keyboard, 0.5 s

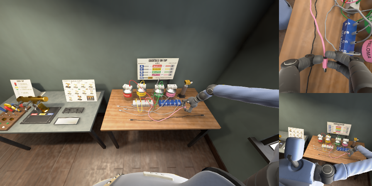R 485 840 631, -33 92 20, -14 -26 96, 6, tips 0 -17 158, 15 7 161, -15 15 160. Base. Camera 971, 0 70 72, 100 1 0

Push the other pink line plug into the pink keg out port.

> d2 r30 w48 k6 e1 j19 x6 B 0 0 -0.1
